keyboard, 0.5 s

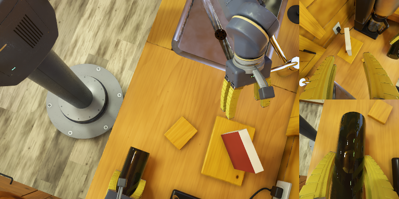R -55 968 -105, 20 85 49, 94 -2 -34, 71. L 266 706 114, 20 80 -57, -95 0 -32, 76. Camera 1002, 2 98 18, 100 -2 0

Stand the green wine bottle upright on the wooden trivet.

R> d13 r5 w35 x10 L> x1
